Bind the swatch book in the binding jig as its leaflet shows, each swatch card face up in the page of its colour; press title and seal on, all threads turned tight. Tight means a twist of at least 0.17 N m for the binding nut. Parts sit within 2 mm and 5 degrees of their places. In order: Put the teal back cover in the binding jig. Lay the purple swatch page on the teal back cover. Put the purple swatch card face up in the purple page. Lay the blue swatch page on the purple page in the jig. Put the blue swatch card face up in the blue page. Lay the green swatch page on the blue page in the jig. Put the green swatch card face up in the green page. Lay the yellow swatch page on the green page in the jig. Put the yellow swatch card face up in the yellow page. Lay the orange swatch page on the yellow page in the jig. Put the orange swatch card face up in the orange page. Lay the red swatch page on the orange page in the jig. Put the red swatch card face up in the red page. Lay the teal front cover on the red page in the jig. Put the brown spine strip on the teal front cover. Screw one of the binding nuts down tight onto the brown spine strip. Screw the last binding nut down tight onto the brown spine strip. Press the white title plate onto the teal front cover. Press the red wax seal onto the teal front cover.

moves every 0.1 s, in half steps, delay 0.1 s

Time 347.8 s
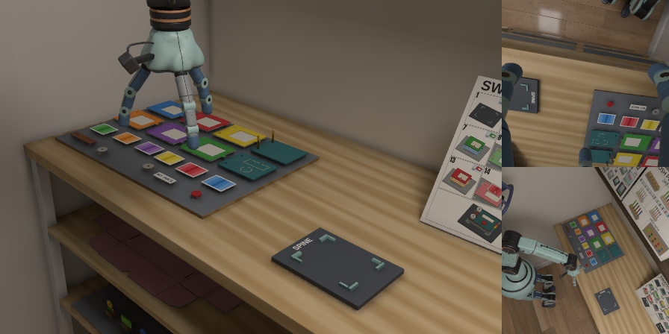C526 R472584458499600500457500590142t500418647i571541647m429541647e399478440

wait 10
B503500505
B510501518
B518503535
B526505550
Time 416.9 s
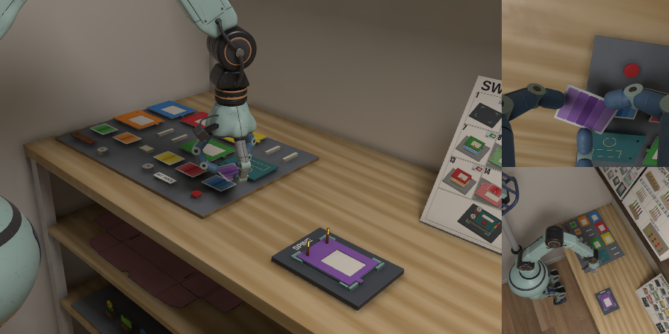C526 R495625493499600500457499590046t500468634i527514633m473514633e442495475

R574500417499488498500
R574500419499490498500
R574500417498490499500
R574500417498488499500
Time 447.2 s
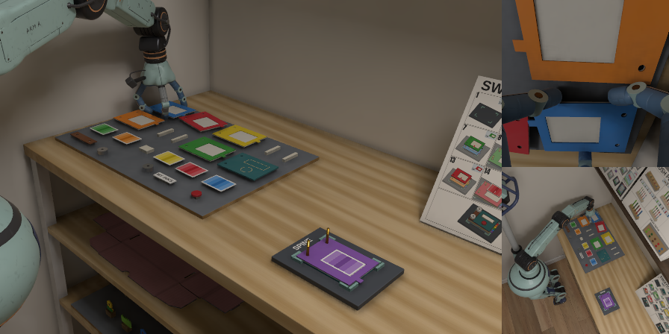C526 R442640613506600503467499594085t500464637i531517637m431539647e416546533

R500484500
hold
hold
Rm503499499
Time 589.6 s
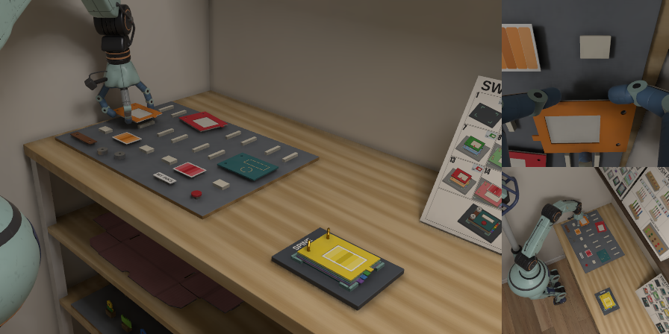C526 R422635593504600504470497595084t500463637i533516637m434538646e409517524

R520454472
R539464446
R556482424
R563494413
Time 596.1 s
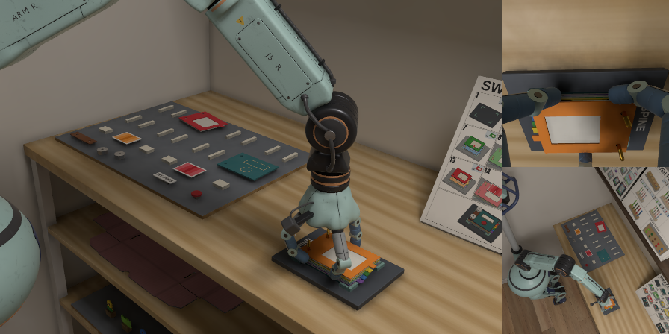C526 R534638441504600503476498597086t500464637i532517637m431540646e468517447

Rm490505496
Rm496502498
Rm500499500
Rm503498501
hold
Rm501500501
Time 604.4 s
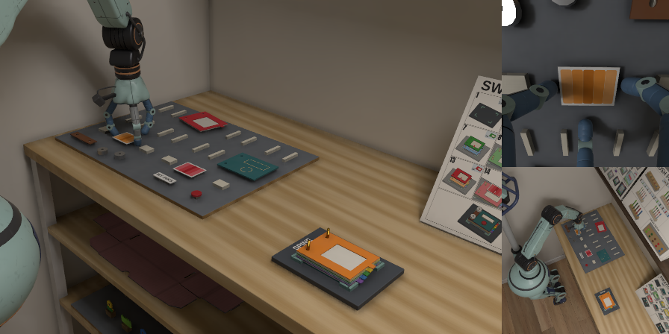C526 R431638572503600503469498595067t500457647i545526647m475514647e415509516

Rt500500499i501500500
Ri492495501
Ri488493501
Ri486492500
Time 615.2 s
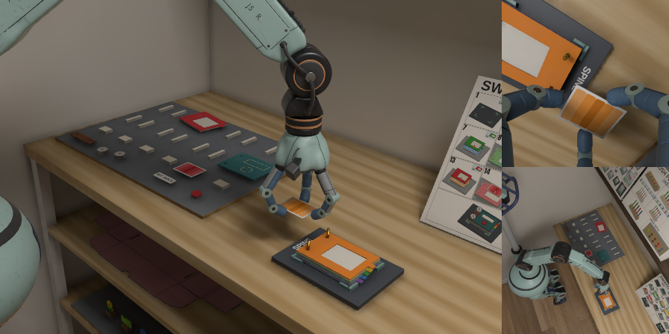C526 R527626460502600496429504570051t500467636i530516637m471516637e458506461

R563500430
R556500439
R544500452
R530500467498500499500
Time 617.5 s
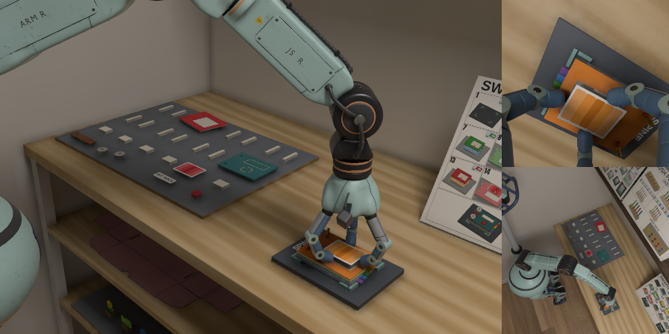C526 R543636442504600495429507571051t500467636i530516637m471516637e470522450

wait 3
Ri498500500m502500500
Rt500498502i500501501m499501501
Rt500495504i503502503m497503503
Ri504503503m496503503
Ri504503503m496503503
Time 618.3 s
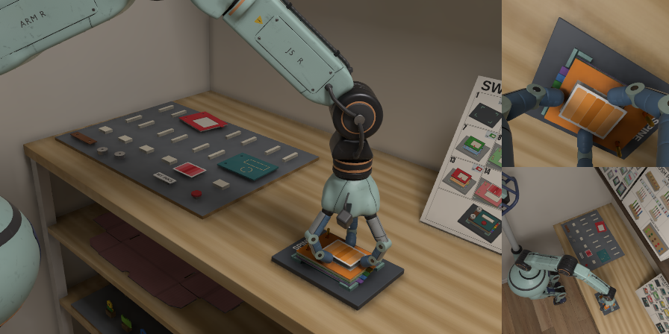C526 R543636442504600495429507571054t500465638i530517638m470517638e470522450

Ri504503503m496503503
Ri504503502
Ri504503502m496502503
R499504502i504502502
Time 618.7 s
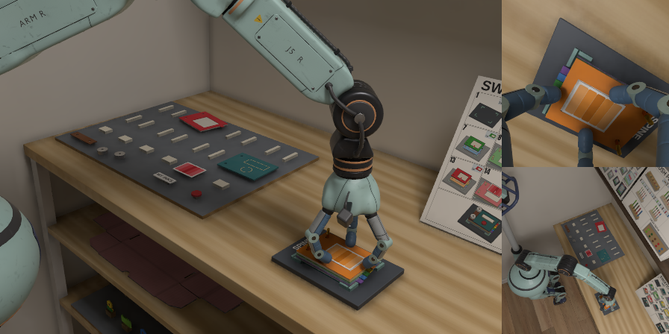C526 R543635442504600495429506571059t500462640i532519640m468519640e470522450

R499500502t500499501i504502502m496502502
R500494500m495503502
R500486500i503502501
R500482500i500500499m499500500
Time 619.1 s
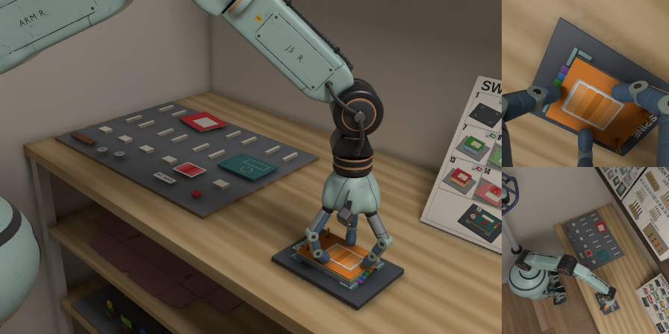C526 R543634442504600495429506571064t500462641i535520642m465520642e470521450

R498484499i498499499m502499499
R498490499
R500496500i498499499m502499499
hold
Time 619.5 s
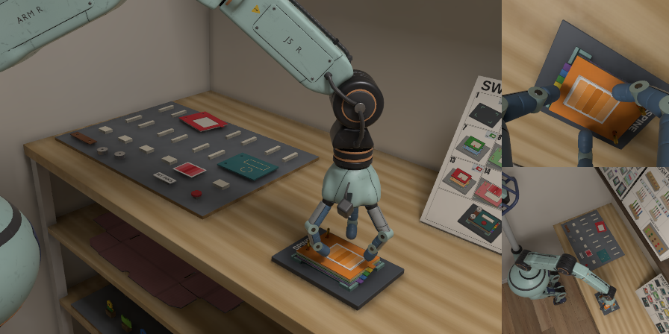C526 R543631442504600495429507571064t500461641i535520642m465520642e469519450

hold
R500482500t500502498i497498497m503498496
R500466500500504500500t500503498i497498499m504498499
R499474502500514500500t500509497i488493496m512493496
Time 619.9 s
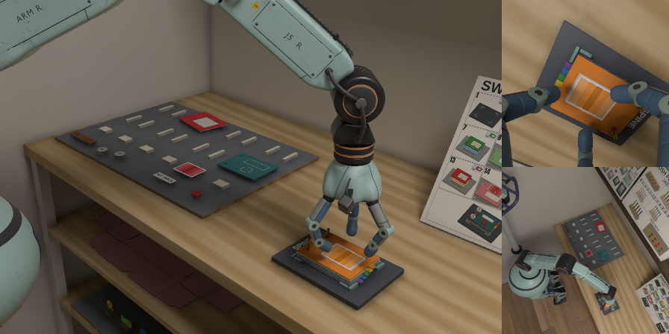C526 R543628442504600495430507571059t500462640i532519640m467519640e469518450

R498490501502524501500t500501497i500500498m501500498
R498498501502532501500t500504500i494496497m507496497
R499500502502538501500t500495501i505503500m495503500
R499500504502538499500t500500501i499500499m500499499
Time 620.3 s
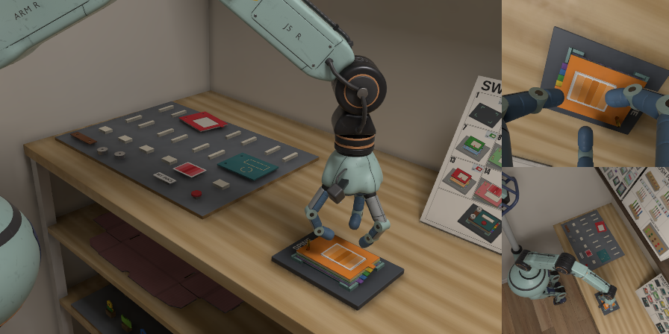C526 R543626443503600495446506584048t500467638i527515637m473516637e467517450

R497500503502538499500t500497499i504503501m495503501
R497500503504538501500i503502500m497502500
R498500501504538501500
R498500501502538501500t500500499
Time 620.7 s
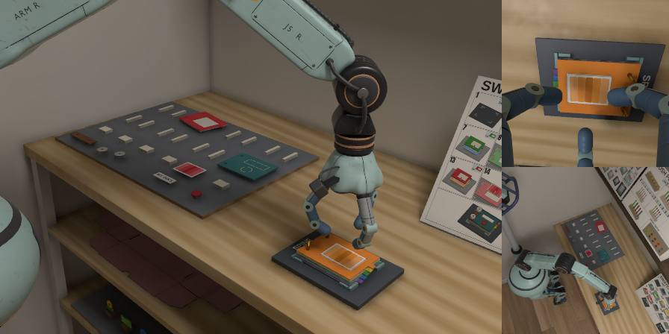C526 R542626444501600496472504596055t500464638i530518637m470518638e468517450

R498500501502536501500
R498500501502536501500
R498500501502538499500
R499500504502538499500
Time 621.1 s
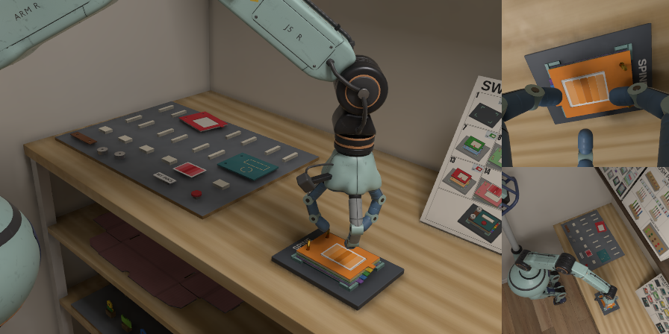C526 R542626444500600497501503600056t500464637i531518637m469518637e468517450

R499504504504536501500
R498526501502524501500
R498546499500514500500
R500548500
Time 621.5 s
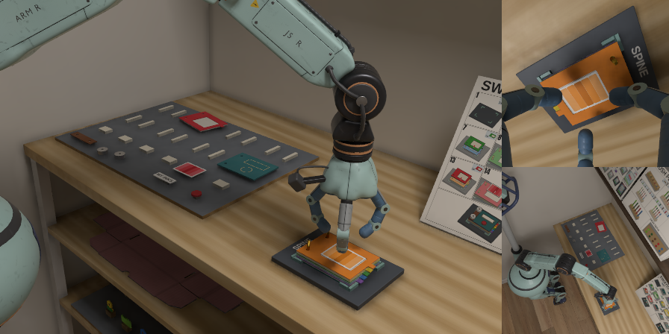C526 R541630444500600499523501597056t500464637i531518637m469518637e468518450

R502538501
R500522500
R498512499
hold
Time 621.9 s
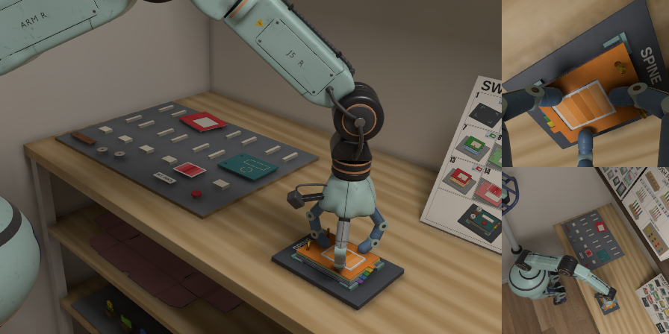C526 R541636444500600499525501597056t500464637i531518637m469518637e471523450

hold
R500508500t500502499i496497497m505497496
R500510500500500500500t500505496
R500510500t500503499i497498500m503498500
Rt500501500i499499500m500500501
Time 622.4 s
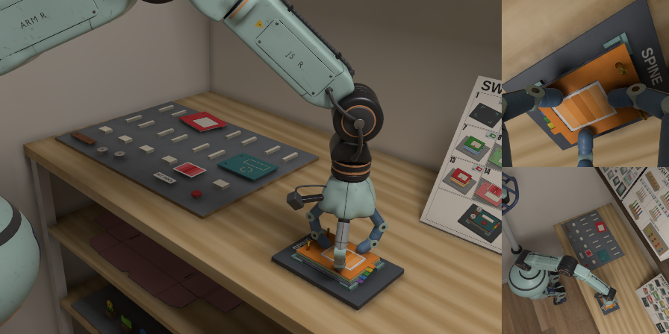C526 R541637444500600499525501597050t500466635i528517634m472516634e471523450

Rm500500501
hold
Ri499500500
Rt500501499i499500499m500500499
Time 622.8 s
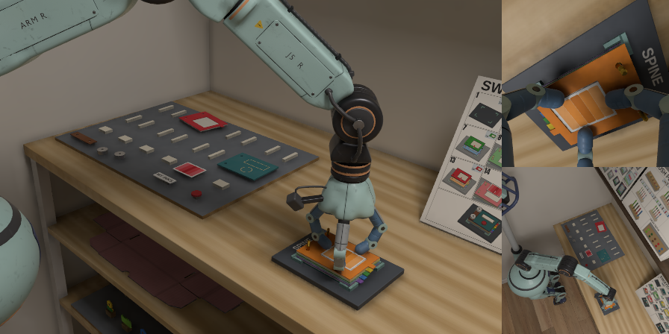C526 R541637444500600499525501597048t500467635i528515634m473515635e471523450

R500500500
hold
Rt500501499m501500499
Rt500501499i499499499
hold
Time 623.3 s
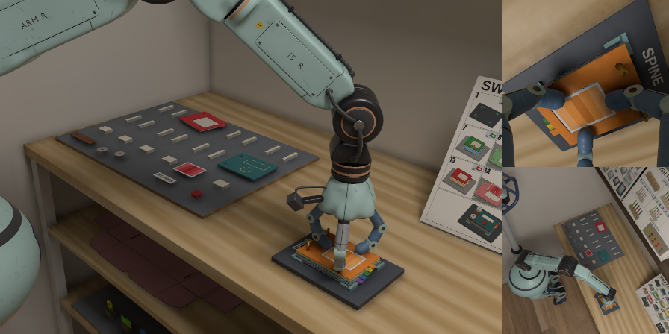C526 R541637444500600499525501597046t500469633i526515633m474515633e471523450

Ri500500499
Rt500498502i503502503m497501503
Rt500496504i505503505m495502504
Rt500496503m495503504
hold
Ri504502503m497502502
Ri504503503m497502502
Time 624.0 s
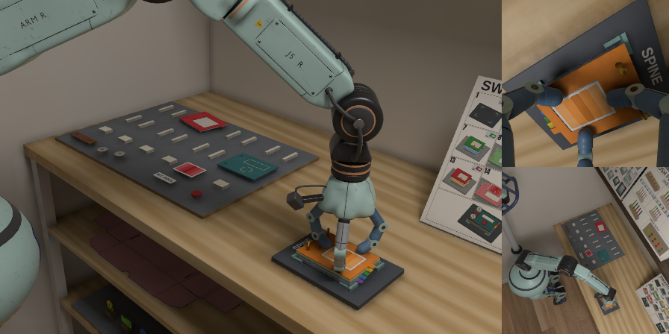C526 R541636444500600499525501597052t500465636i529516636m470517636e471523450

Ri505503503
hold
R500502500i505503503
R499496502t500500501i506503503m497501502
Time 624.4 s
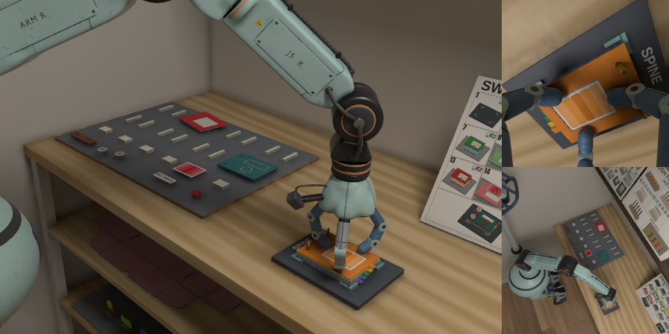C526 R541636444500600499525501597054t500465636i529517637m469518637e471523450

R498486501t500499501m498501501
R498484499i503502501m500500499
R500486500i498499499m501499499
R500492500i497498498
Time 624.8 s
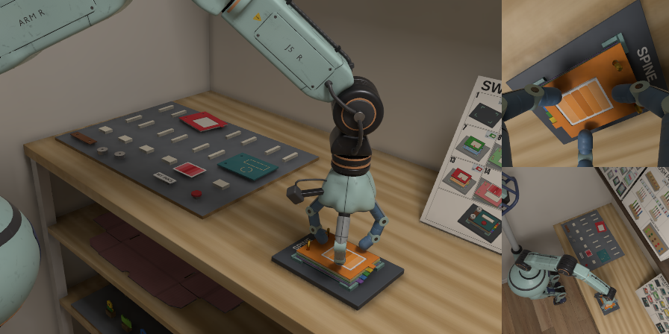C526 R541634444500600499525501597060t500464637i535520639m467519638e470521450

hold
Rm501500500
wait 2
Rm496502504
Rm491505503
Rm490506503
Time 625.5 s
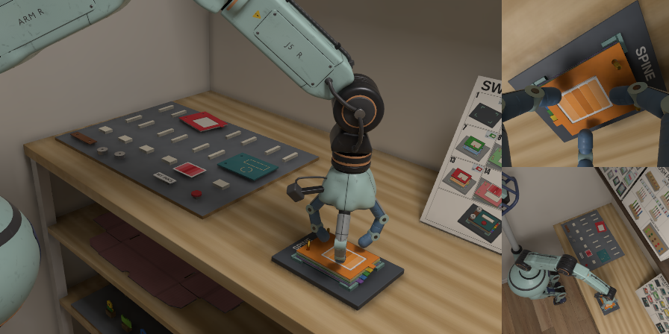C526 R541633444500600499525501597058t500463637i532518638m468519638e470521450

Rm490506502
Rm492505502
Rm493504502
Rm494503502
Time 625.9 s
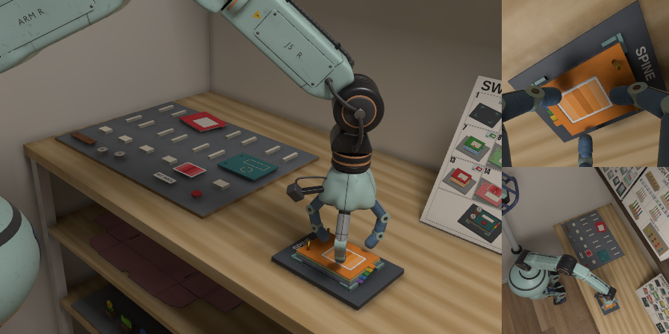C526 R541633444500600499525501597066t500464637i532518638m456525642e470521450

Rm495503502
Rm495503502
Rm495503502
Rm495503501
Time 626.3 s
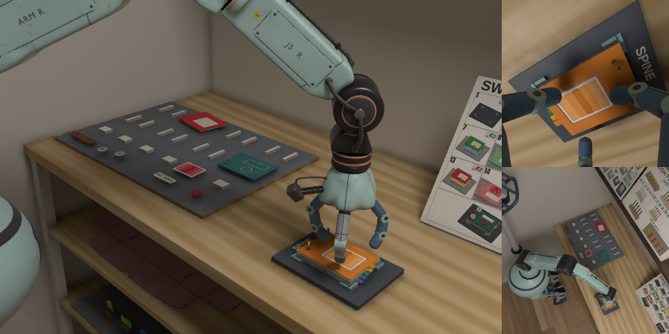C526 R541633444500600499525501597072t500464637i532518638m449530645e470521450

Rm494503501
R500496500m494503501
R499482502m494503501
R495468509m494503500
R485468533500498500500m494504500
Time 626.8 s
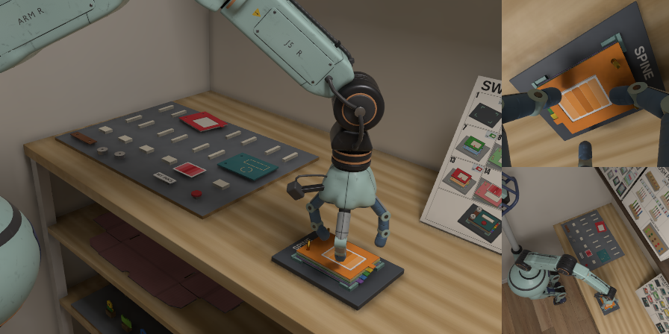C526 R541631445500600499525501597078t500464637i532518638m441534647e469520450

R471476561500496500500m494504499
R460488580500494500500m494504499
R454496593500492500500m494503499
R453500597502492501500m495503499
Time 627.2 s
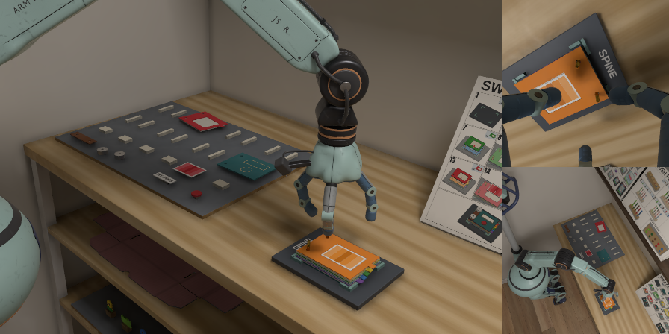C526 R535626456501600499522501598084t500464637i532518638m434538646e464512456

R452500599502494501500m495503499
R452500599502494499500m495503499
R450500598502494499500m495503499
R451500597500494500500m496502499
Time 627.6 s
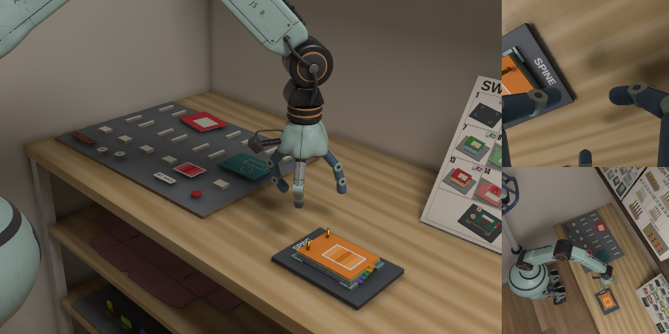C526 R524626478502600499517500599089t500464637i532518638m427542645e458507467

R453500597500492500500
R452502599502492501500m499501499
R450504598502494501500
R451504597502494501500
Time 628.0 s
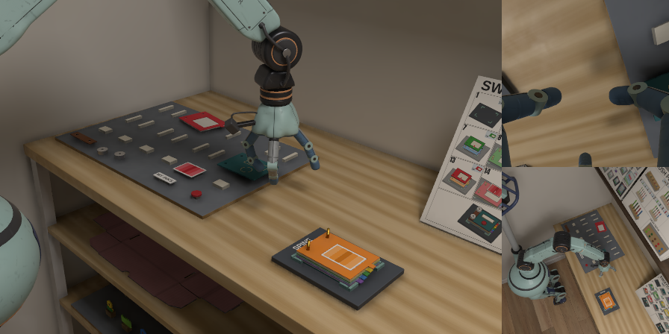C526 R513626499502600499512500599092t500464637i532518638m423544644e452505477

R453504597502492501500
R452504599502492501500
R450506598502494499500
R451508597502494499500
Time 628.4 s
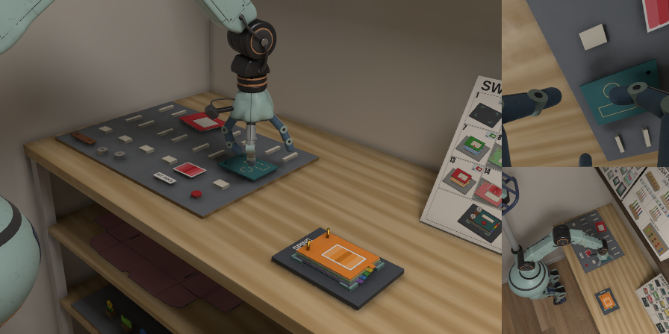C526 R502627521502600500506500600092t500464637i532518638m423545643e447505487

R451508597502492501500
R453506597502492501500
R452506599501494498500
R450508598501494498500
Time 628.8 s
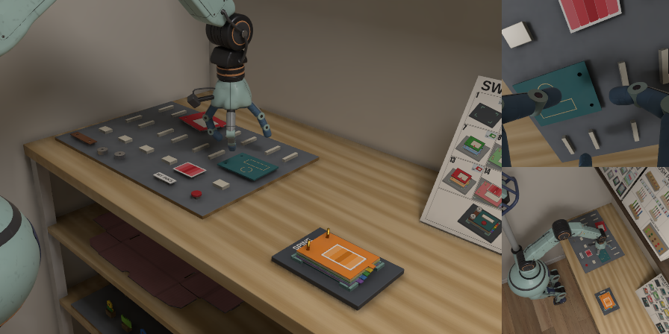C526 R492628542503600501501499600092t500464637i532518638m423545643e442508497

R451508597502492501500
R452508599502492501500
R452506599502494501500
R451506597502494499500
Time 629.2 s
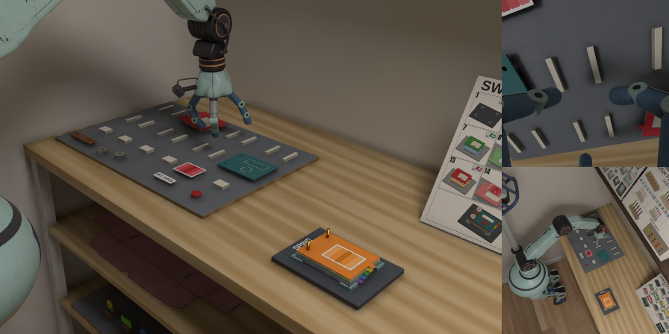C526 R481630564504600501496500600092t500464637i532518638m423545643e437515508

R452506595502492499500
R456506587
R463506577502494501500
R471506561
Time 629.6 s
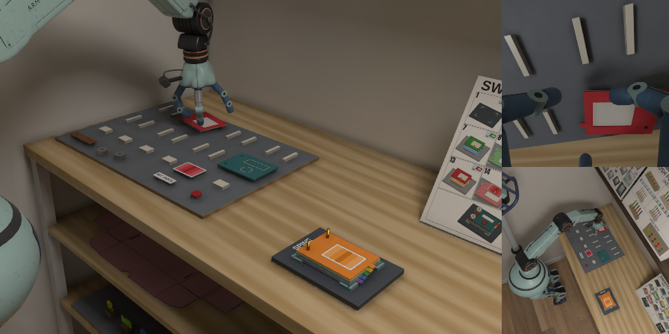C526 R470631584504600501491499600092t500464637i532518638m423545643e431524518

R478504544502496499500
R488502522
R496500507
R500500500500500500500
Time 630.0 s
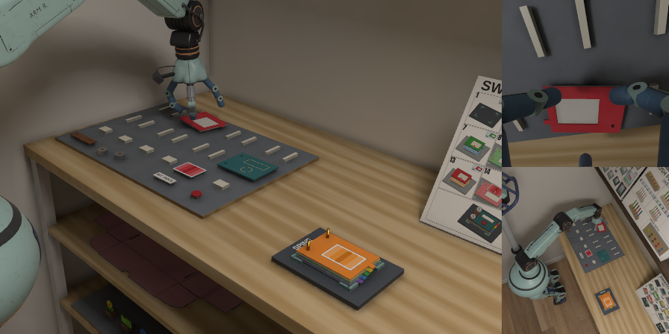C526 R465632594505600502488499599092t500464637i532518638m423545643e428530523

hold
hold
R499518498
R497534497
R497536497
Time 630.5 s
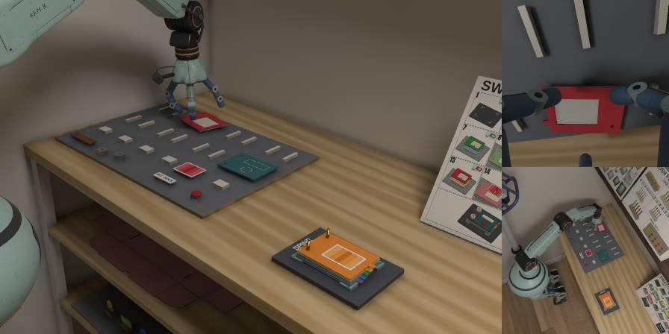C526 R465634594505600502488499599092t500464637i532518638m423545643e428531523

R498530499
R500522500
R500512500
R500504500
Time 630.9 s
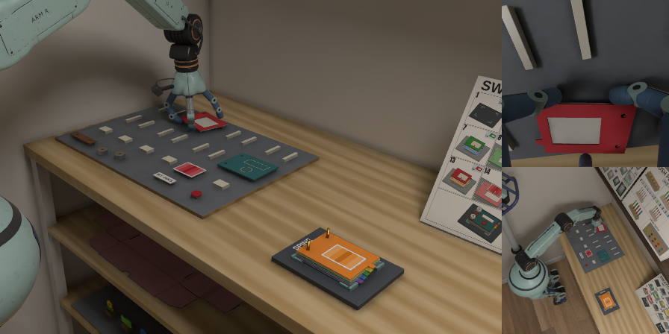C526 R464641594505600502488499599092t500464637i532518638m423545643e429535524

hold
hold
Rm508495503
hold
hold
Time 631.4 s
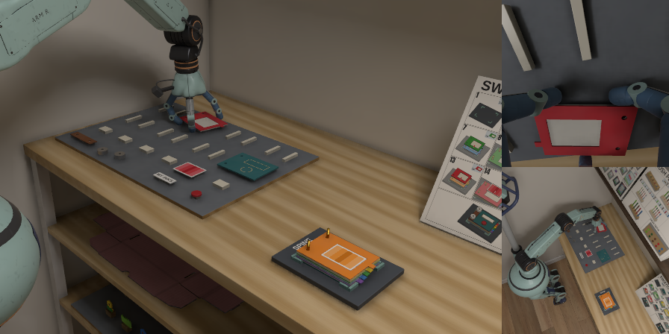C526 R464641594505600502488499599089t500464637i531518637m426543644e429535524

Rm507496502
Rm508495502
Rm510494502
Rm511493503
Ri499501500m513492503
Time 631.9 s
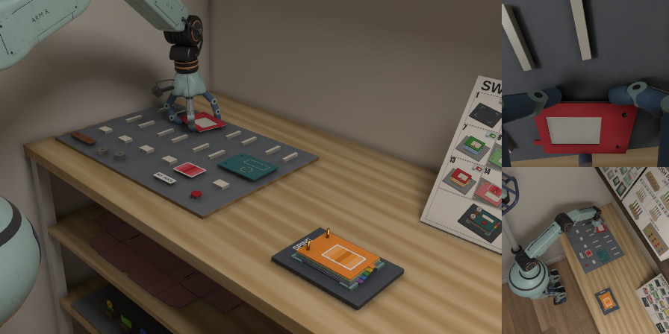C526 R464641594505600502488498599085t500463637i532517637m432540646e429535524

Rt500501500m514491504
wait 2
R500494500
R500486500
R500480500
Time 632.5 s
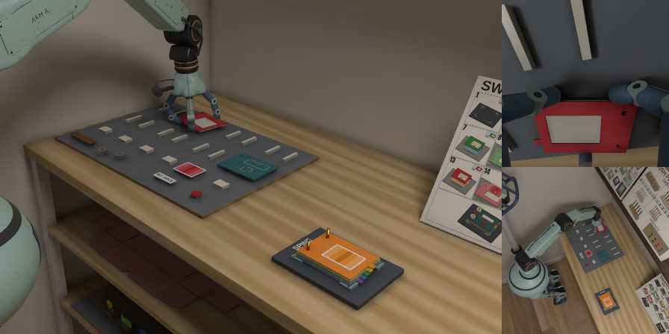C526 R464640594505600502488499599085t500462638i533517637m434538646e429534524

R500478500
R500484500
R500494500
hold
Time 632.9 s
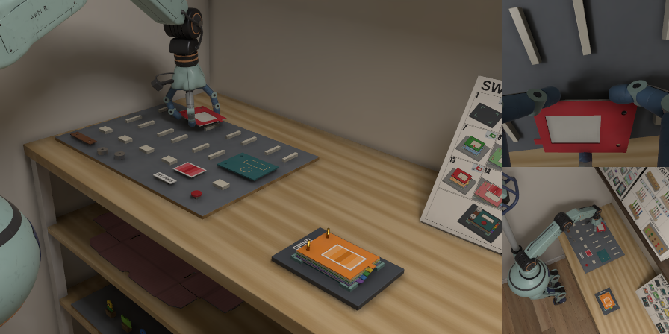C526 R464636594505600502488499599085t500462638i533516637m434538646e428532523

hold
R500496500
R500492500
R500488500
R501482498
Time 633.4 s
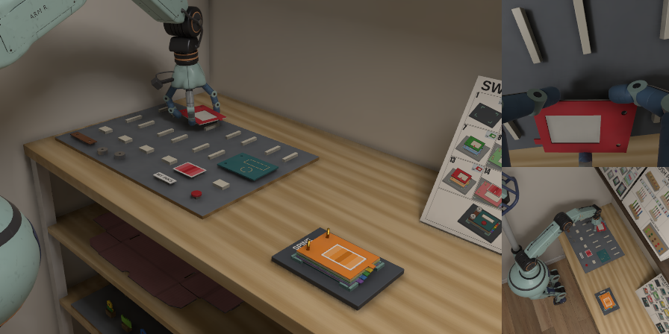C526 R464635594505600502488499599085t500462638i533516637m434538646e428531523

R506466487
R512454472499498502500
R525462447
R536482421500498500500
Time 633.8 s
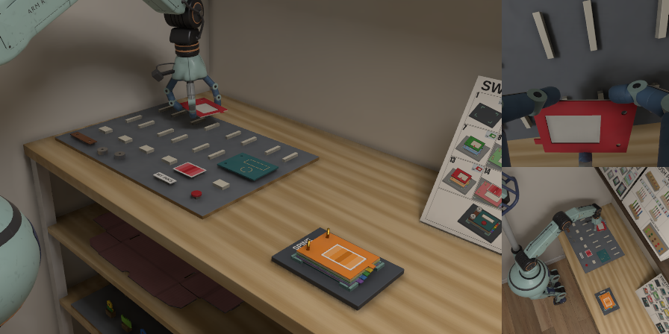C526 R466628591505600502487498599085t500462638i533516637m434538646e429525520

R542492408
R543498404498498499500
R543500402
R543500402498498499500
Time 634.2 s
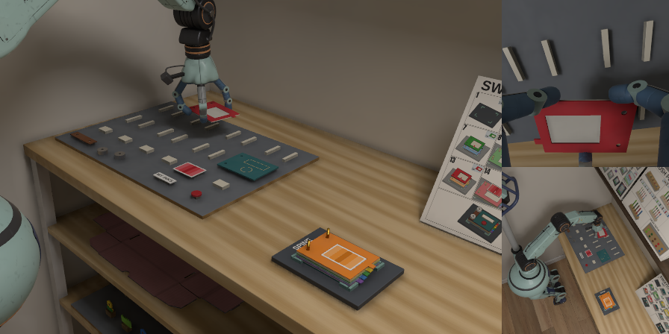C526 R474626572505600503486498599085t500462638i533516637m434538646e433514510

R543500404500496500500
R543500404
R543500404498498499500
R543500404
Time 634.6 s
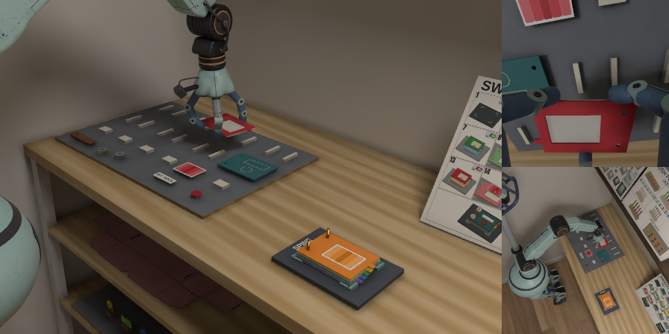C526 R484626550504600503484498599085t500462638i533516637m434538646e437507500

R543500402498498499500
R543500402
R543500402498498499500
R543500402498496499500
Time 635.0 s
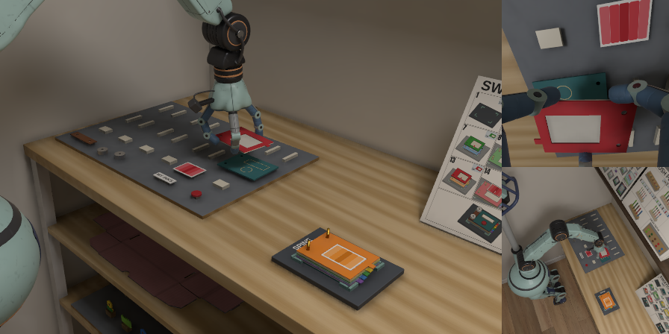C526 R494626529504600503483498598085t500462638i533516637m434538646e442502490

R543500404
R543500404498498499500
R543500404
R543500402498498499500
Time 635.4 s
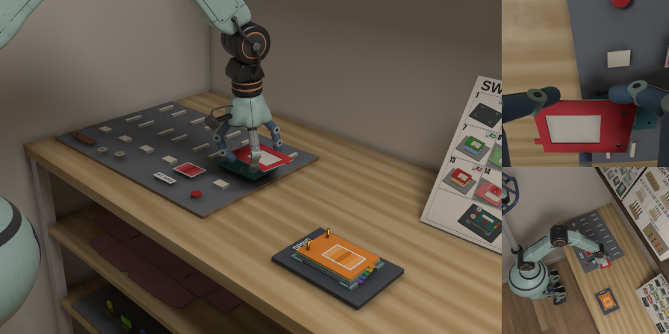C526 R503626508504600503480498598085t500462638i533516637m434538646e446501480

R543500402
R543500404498498499500
R543500402498498499500
R541500401498498499500
